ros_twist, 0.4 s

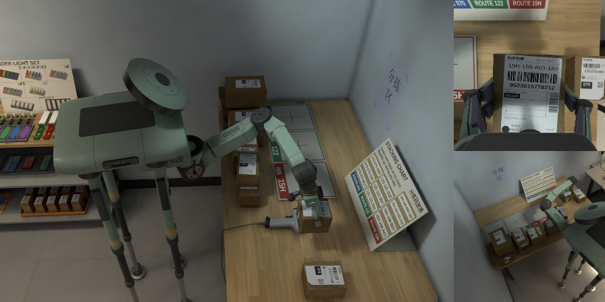R 671 -327 200, 30 -6 -95, -19 -98 0, 101. Base. Camera 126 -1177 1438, 16 71 -69, 97 -22 -1

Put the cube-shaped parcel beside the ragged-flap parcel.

twist: {linear: {x: 0.022, y: -0.094, z: -0.184}, angular: {x: 0.00, y: -0.01, z: 0.03}}
gripper: {position: 0.096}
cmd_vel: {linear: {x: 0.000, y: 0.000}, angular: {z: 0.000}}
